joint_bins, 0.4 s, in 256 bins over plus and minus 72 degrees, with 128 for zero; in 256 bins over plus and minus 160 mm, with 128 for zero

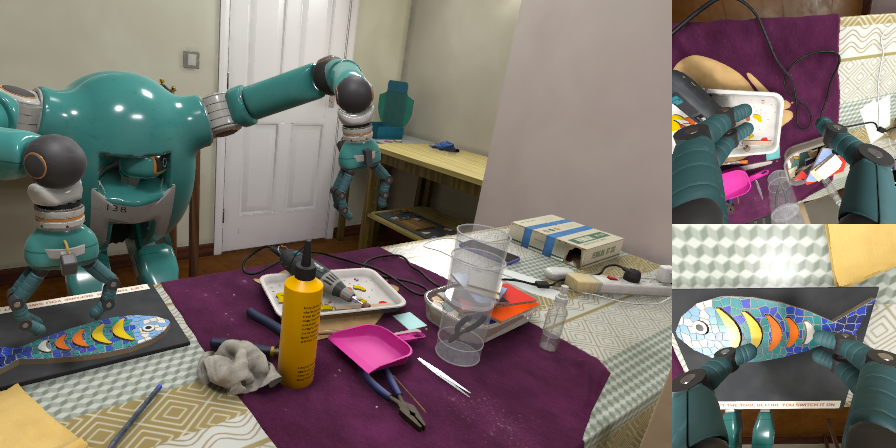R joints 111 58 -71 74 90 -91 129, 632 -210 53, 2 0 -100, 4 -100 0, 59, tips 0 -37 137, 12 38 140, -12 39 141. L joints 146 74 -114 82 -75 89 112, 591 357 168, 3 23 -97, 16 96 24, 70, tips 0 44 145, 12 -43 147, -12 -43 147. Torso joints 335. Base. Camera 1338 -272 450, -76 57 -32, 57 82 11

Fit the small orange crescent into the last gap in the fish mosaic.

133 125 130 131 130 122 136 132 128 128 128 128 128 128 128 128 128 128 128 128 128 128 128 128 142 128 128 128 128 128 128 128 128 128 128 128 128 128
